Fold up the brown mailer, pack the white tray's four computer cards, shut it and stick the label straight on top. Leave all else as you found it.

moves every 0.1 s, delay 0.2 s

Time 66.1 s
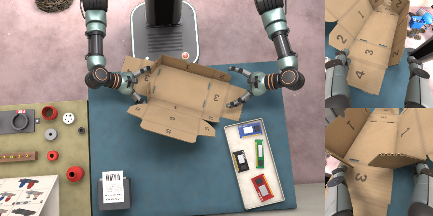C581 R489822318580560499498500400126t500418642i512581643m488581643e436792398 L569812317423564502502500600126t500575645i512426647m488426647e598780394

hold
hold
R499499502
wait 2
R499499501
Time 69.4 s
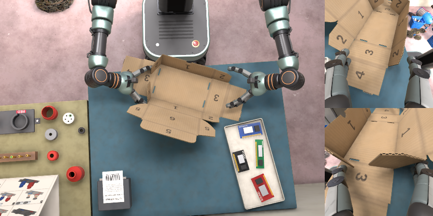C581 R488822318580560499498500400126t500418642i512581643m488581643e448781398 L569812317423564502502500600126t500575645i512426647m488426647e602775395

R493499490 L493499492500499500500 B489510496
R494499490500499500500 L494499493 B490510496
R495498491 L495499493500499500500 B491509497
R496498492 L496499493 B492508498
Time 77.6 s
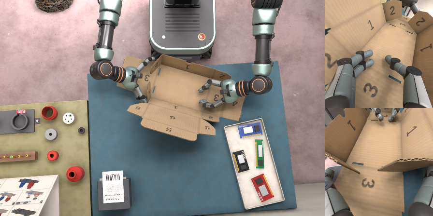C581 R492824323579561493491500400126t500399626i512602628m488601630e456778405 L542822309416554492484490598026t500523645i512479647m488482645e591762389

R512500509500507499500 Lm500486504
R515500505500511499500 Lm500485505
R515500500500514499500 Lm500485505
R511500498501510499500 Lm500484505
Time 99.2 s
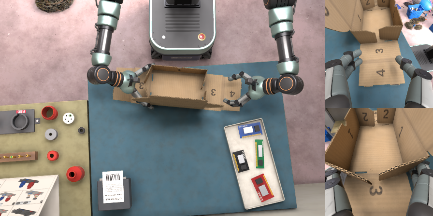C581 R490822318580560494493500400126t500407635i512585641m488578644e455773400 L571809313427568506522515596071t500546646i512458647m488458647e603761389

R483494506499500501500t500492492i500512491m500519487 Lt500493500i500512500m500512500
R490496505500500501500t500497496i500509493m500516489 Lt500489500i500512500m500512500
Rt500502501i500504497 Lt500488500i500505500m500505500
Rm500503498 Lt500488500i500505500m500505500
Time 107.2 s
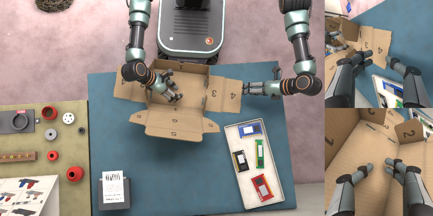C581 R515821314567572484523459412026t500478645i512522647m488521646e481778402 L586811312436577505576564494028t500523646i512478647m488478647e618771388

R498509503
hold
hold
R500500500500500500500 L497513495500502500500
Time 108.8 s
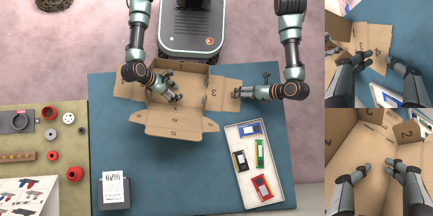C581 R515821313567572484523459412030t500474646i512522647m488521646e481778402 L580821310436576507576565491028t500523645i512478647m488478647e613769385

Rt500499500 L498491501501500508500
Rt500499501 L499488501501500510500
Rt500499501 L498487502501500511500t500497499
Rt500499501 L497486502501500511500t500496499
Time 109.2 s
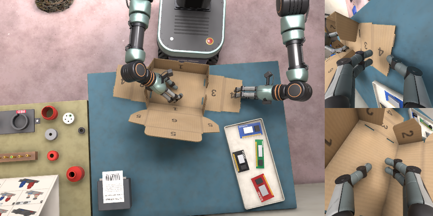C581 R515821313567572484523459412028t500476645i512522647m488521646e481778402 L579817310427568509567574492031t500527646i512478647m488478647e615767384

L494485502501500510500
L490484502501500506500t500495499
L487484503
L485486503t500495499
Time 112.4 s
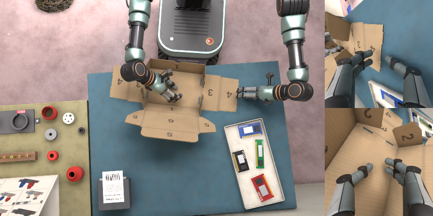C581 R513821314566573482521459411026t500478645i512522647m488521646e481779404 L582820310435575508575566492027t500523645i512478647m488478647e615768385

R497510503500500500500t500494502
Rt500492503 L499500499
R498508500t500490503
hold
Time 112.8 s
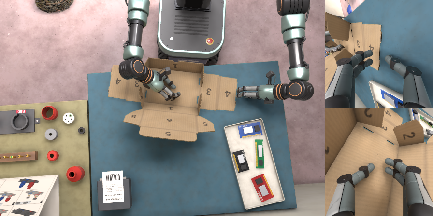C581 R513822315567572482520459411023t500482644i512522647m488521646e480779405 L582820310435575508575566492027t500523645i512478647m488478647e615767385

Rt500488504
R498508501t500488504 L495500500
Rt500487504 L490501501500500499500
Rt500487504 L487501502
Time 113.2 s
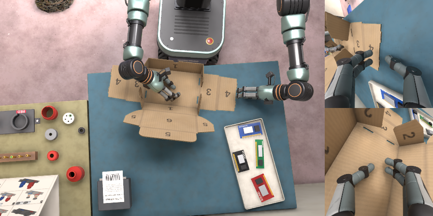C581 R513822315567572482520459411023t500481644i512522647m488521646e480779404 L581820310435576508575566491027t500523645i512478647m488478647e614767384

Rt500486504 L487501501499500499500
L489502501
Rt500486504 L490503501
Rt500485504 L491502501
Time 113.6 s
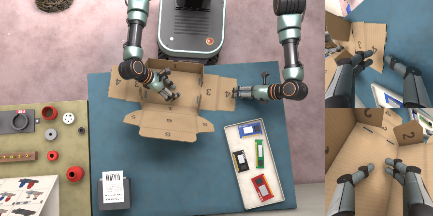C581 R513822315567572482520459411024t500481644i512522647m488521646e480779404 L577821311436576507576565491027t500522645i512478647m488478647e612769385

L491501501t500502501
Rt500484504 L494500501
hold
Rt500484504 L498498501501500502500t500503501
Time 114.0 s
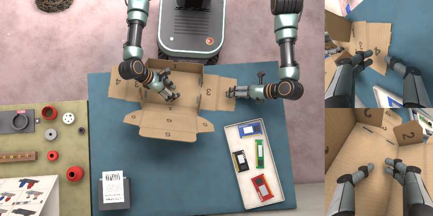C581 R513822315567572482520459411024t500480644i512522647m488521646e480779404 L574821311436577507576564491026t500522645i512478647m488478647e610770386

Rt500484504 L498496500501500505500
Rt500483504 L499493500501500507500t500502501
L500491500501500508500
L499489500502500509500t500499500
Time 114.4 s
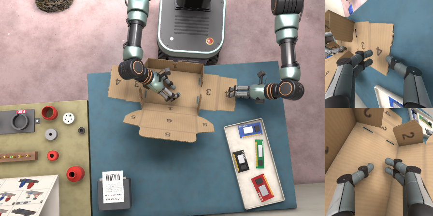C581 R513822314567572482520459411024t500480645i512522647m488521646e480779404 L574820311432573507572568491030t500525646i512478647m488478647e611769386

L498488500502500510500t500498500
Rt500483503 L496486501501500511500t500496499
Rt500482503 L493486501501500510500t500495499
L488486502t500494499
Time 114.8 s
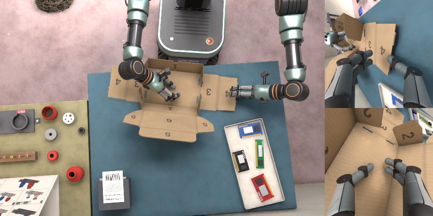C581 R513822314567572482520459411025t500479644i512522647m488521646e480779404 L574814311422562509561579493032t500527647i512478647m488478647e614768385

Rt500483504 L484486502t500493499
L481487503t500493499
L481491503t500494499
L485496502
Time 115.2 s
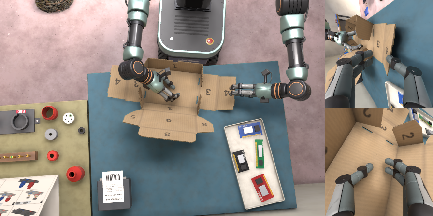C581 R513822314566572482521459411026t500478644i512522647m488521646e480779404 L570808311420560509560580493026t500521645i512478647m488478647e613768385

hold
L495502501t500503501
Lt500505502
Lt500506502
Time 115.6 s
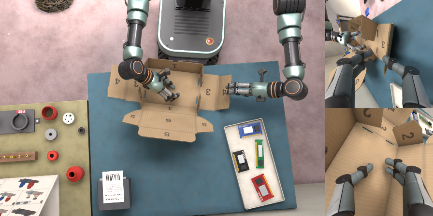C581 R512822314567572482521459411026t500478644i512522647m488521646e480779404 L568807311420560509559580493021t500516644i512478647m488478647e612769385

L498503501t500508502
L506507500500500497500t500509503
L515511499499500493500t500509503
L518517498499500490500t500508503
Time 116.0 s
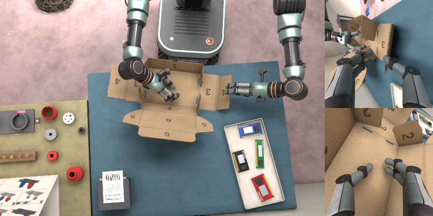C581 R512822314567572482521459411026t500478644i512522647m488521646e480779404 L570808311422562509561579493027t500522645i512478647m488478647e612769385

L515520498499500490500t500502500
L511523499499500489500t500498499
L507523499499500489500t500497499
Rt500485504 L503516500499500493500t500497499
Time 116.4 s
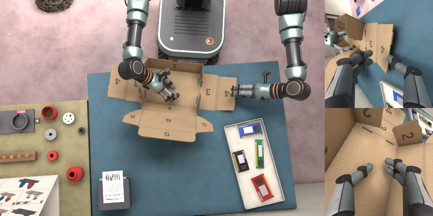C581 R512821314567572482520459411026t500478644i512522647m488521646e480779404 L576817311432572508572569492030t500525646i512478647m488478647e613769385

L501506500
hold
hold
hold
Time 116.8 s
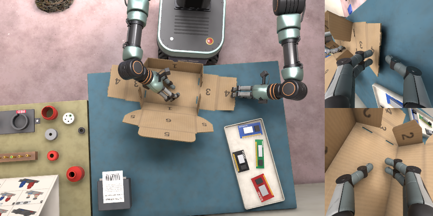C581 R512821314567572482520459411026t500478645i512522647m488521646e480779404 L577820311435575507575566491028t500523645i512478647m488478647e612769386

hold
L500500499
Rt500485505 L500501498
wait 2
L499500500
Rt500484503
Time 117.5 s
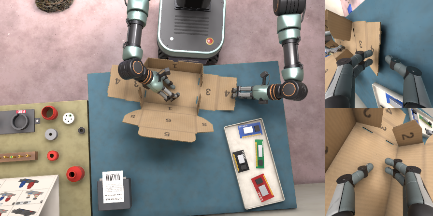C581 R512821315567572482521459411025t500479646i512522647m488521646e480779404 L577820310435575507575566491028t500523645i512478647m488478647e612768385

L494499502t500508500i500491500m500491500
L485498507501500502500t500517500i500483500m500483500
L478491509501500506500
L478479506502500511500t500512500
L480470503502500513500t500507500
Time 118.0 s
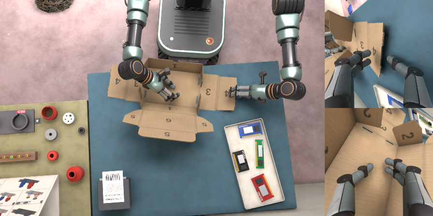C581 R512821314567572482521459411026t500479645i512522647m488521646e480779404 L572818312432573508572568492053t500535645i512465647m488465647e610771387

L481465501501499511500t500502500
Rt500485503 L477465502500499509500
L474466503500499506500
L471470503499499504500t500498500
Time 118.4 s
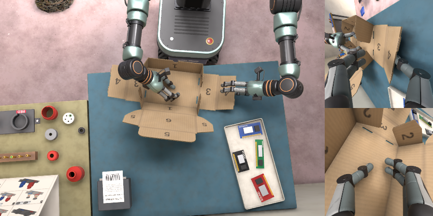C581 R512821314567572482521459411026t500479645i512522647m488521646e480779404 L563805313422562508561579493063t500542645i512462647m488462647e609772388

Rt500485503 L468476502499498503500
L465482502499497503500
L464489502498497503500t500498500
Rt500485503 L461494503498497503500t500498501
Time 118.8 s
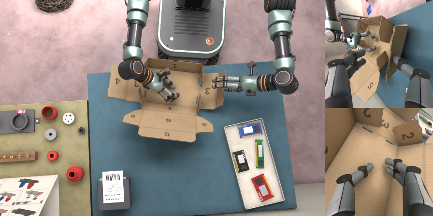C581 R513821314567572482521459411026t500479645i512522647m488521646e480779404 L551794314419558505558581494062t500541645i512462647m488462647e603774390

L462499503498496503500
L462503503498496503500
L462507502497496502500t500501500
L471507502498497501500t500502500
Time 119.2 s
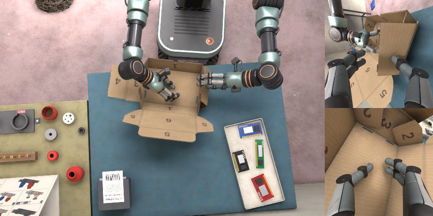C581 R513822314567572482520459411026t500479644i512522647m488521646e480779404 L537793315417555499555583494059t500538646i512462647m488462647e592776394

L485504501
L496502500t500502500
hold
hold
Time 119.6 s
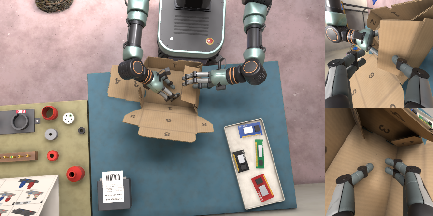C581 R513822314567572482520459411026t500479644i512522647m488521646e480779404 L528795316416555495555583494060t500539646i512462647m488462647e587776396

hold
Lt500502500
Lt500503500
hold
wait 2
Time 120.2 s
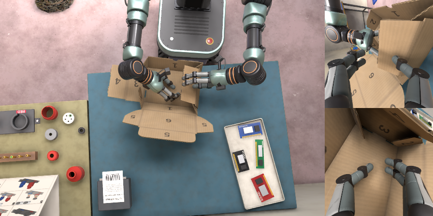C581 R513822314567572482520459411026t500479644i512522647m488521646e480779404 L528795316416554495555584494060t500539645i512462647m488462647e587776396

hold
hold
Lt500503501
L507496499
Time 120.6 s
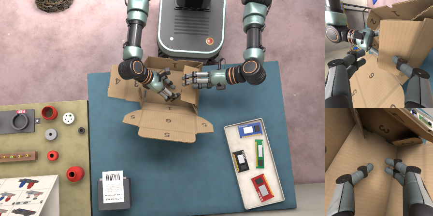C581 R513822314567572482520459411026t500479644i512522647m488521646e480779404 L528795316416554495555584494061t500539645i512462647m488462647e587776396

L521488498500500498500
Rt500485504 L535483496499500497500t500503500
L542484495499499496500
L547490494498499496500
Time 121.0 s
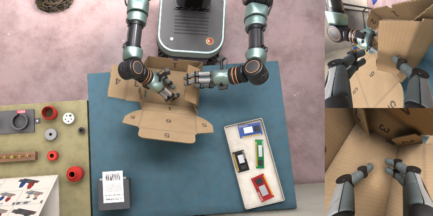C581 R513822314567572482520459411026t500479644i512522647m488521646e480779404 L535791315418556495557582494063t500542646i512462647m488462647e592777395

L549496493498498496500t500498500
L549504493498498495500
L547513493498498493500t500498500
L544520494497498491500
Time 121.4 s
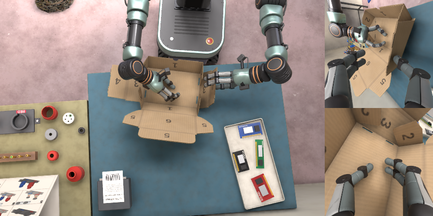C581 R513822314567572482520459411026t500479645i512522647m488521646e480779404 L555789313422561491562578493063t500542646i512462647m488462647e605777393

L542524494497498490500
L533520495498499492500
L517511497
hold
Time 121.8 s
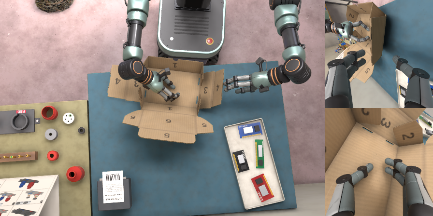C581 R513822314567572482520459411026t500479645i512522647m488521646e480779404 L572797311430570487571570492062t500541646i512462647m488462647e614777395

hold
hold
hold
L493486504498498496500t500492500i500508500m500508500
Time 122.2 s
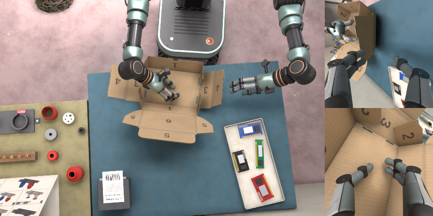C581 R513822314567572482520459411026t500479645i512522647m488521646e480779404 L574798310430571487572569492062t500541646i512462647m488462647e615777395

L485473509497497491500t500488500i500512500m500512500
L474472510495497488500t500488500i500512500m500512500
L468483508496498488500t500487500i500512500m500512500
L469500505498499489500t500496499i500503499m500503499
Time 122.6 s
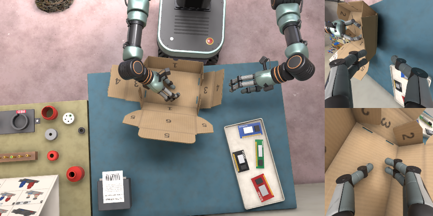C581 R513822314567572482521459411026t500479645i512522647m488521646e480779404 L570792312436575483577563492046t500532646i512469647m488469647e608778396

L476514503500501490500t500486495i500511497m500511497
L483524502502502492500t500497500i500502500m500502500
L488526501504503493500t500488496i500509498m500509498
L491526500505503495500t500502502i500500501m500500501
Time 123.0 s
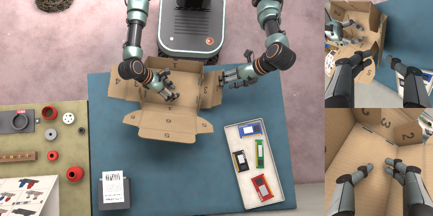C581 R513822314567572482520459411026t500479645i512522647m488521646e480779404 L558794314450584481586550491021t500519643i512480645m488480645e593778397

L491524499507503496500t500494499i500505499m500505499
L491523499507504497500t500486495i500512497m500512497
L492521499507504497500t500498500i500501500m500501500
L495514500t500508503i500495502m500495502
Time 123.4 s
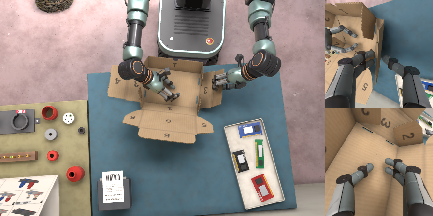C581 R513822314567572482520459411026t500479645i512522647m488521646e480779404 L555804315454588490589545491015t500515644i512484645m488484645e589776395

hold
L500500500500500500500
L500500500
L500500500
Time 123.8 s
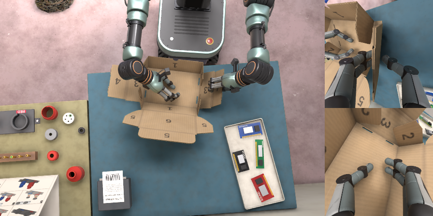C581 R513822314567572482520459411026t500479645i512522647m488521646e480779404 L553808315456589496589544490019t500519645i512482646m488482646e589775394

Lt500496500i500504500m500504500
Lt500495500i500505500m500505500
Lt500495500
Lt500495500i500505500m500505500
Lt500495500i500505500m500505500
